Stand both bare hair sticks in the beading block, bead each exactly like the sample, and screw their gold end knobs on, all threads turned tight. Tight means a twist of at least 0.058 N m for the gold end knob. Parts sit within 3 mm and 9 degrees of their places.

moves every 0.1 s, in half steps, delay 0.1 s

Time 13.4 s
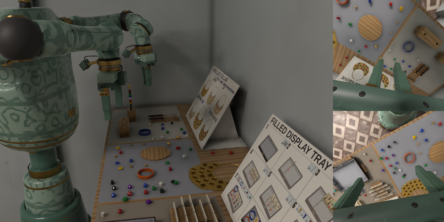C519 R455577482500600500513500599110e421515418 L476582577506600503450500586023e452520643

L504540570506428495500
L503538569506428495500
L503536566508428497500
L503536566508430497500
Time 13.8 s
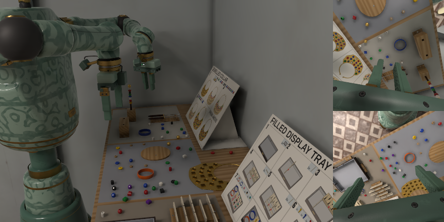C519 R455577482500600500513500599110e421515418 L478591592506599510413500550023e445525651

L505536565509430498500
L504536563509428498500
L502536562509428498500
L504536563508428501500
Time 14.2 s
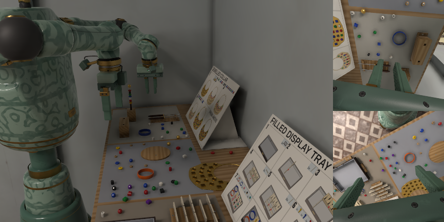C519 R455577482500600500513500599110e421515418 L479599605500598517400500499023e441530655

L504536563508430501500
L504536563507430502500
L504536563508430504500
L502536564508430504500
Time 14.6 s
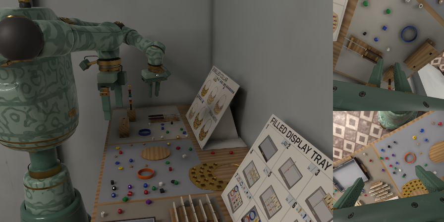C519 R455577482500600500513500599110e421515418 L480607619488597519414499449023e437533658

L503538566507428505500
L506540569505428503500
L507544571504430505500
L508546575504430505500
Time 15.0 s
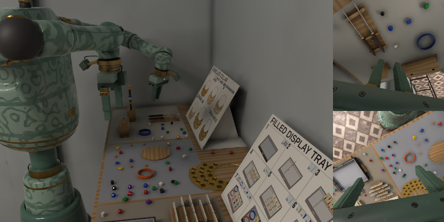C519 R455577482500600500513500599110e421515418 L481615633475596514451500413023e435537659

L508550578502432506500
L508552578502434506500
L508552565501446504500
L506550546501462502500
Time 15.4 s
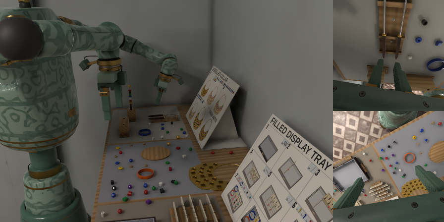C519 R455577482500600500513500599110e421515418 L482626649466594500498500400023e435543658

L504540525501480502500
L501526507
L500512500
L500504500
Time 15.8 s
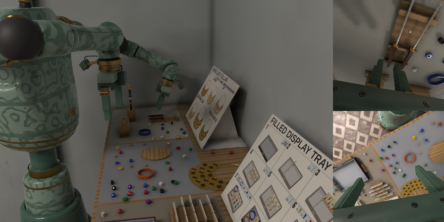C519 R456577482500600500513500599110e421515418 L483634654465594496512500401023e437548654

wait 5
L500498500
hold
hold
hold
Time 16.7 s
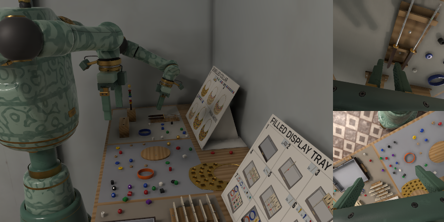C519 R456577482500600500513500599110e421515418 L483634654465594496511500401023e437548654

L502506496
L508516494500502497500
L511530491
L512536493500504497500
L506532495
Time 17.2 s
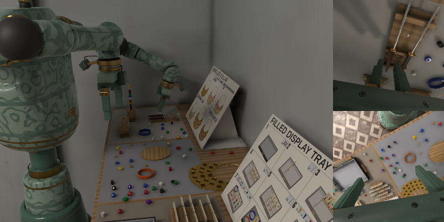C519 R455577482500600500513500599110e421515418 L484637653466594497510500401023e439551652

L502520499500500500477
L500508500
hold
L500502500
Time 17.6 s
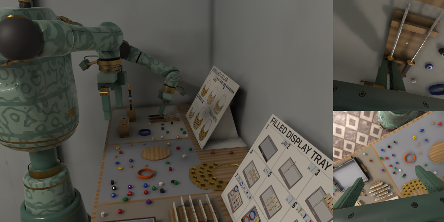C519 R455577482500600500513500599110e421515418 L485642652466594497510500400007e441554648

L500500500
L500492500
L499482498
L495468497501490494500
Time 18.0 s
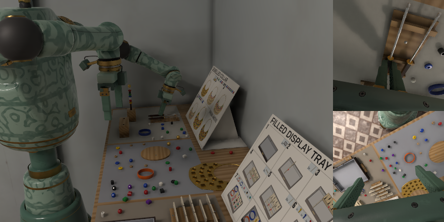C519 R456577482500600500513500599110e421515418 L485641652466594497509500400007e441553648

L488460491503476488500
L478462484505458481500
L470468481509446475500
L467472477511440471500
